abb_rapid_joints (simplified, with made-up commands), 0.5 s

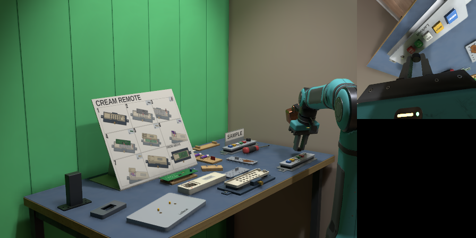R joints 58 -13 113 8 64 -24, 358 -431 65, 25 -17 -95, 60 80 1, 22. Camera -244 1280 514, 57 -80 -18, -82 -58 -1
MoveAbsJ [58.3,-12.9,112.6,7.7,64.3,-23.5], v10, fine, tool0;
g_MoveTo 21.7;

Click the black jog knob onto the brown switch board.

MoveAbsJ [62.2,-10.0,111.0,7.7,62.8,-25.7], v100, fine, tool0;
g_MoveTo 0.0;
